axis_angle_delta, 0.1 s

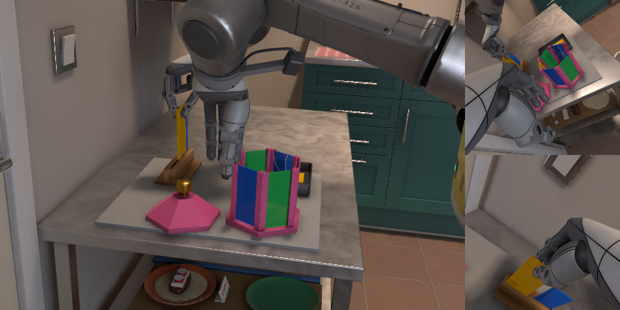R 723 148 175, 12 2 -99, 98 15 12, 0, tips 18 44 133, 25 57 135, 6 56 135, -11 46 60. L 514 488 212, 0 1 -100, -26 97 0, 42, tips 14 -22 134, 25 -80 135, 6 -80 135, -11 -80 131. Base. Camera 321 1158 477, 25 -90 -34, -96 -28 4

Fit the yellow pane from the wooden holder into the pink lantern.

right position: -4.6 1.7 2.5; rotation: -0.81 0.59 -0.03 0.1; thumb: 0.4 4.1 -2.5; index: -0.5 -2.3 -1.2; middle: -0.2 -2.0 -1.3; ring: 0.0 -0.1 0.1
left position: 0.0 0.0 0.0; gripper: 4.2; thumb: 0.0 0.0 0.0; index: 0.0 -0.1 0.1
base: 0.0 0.0 0.0
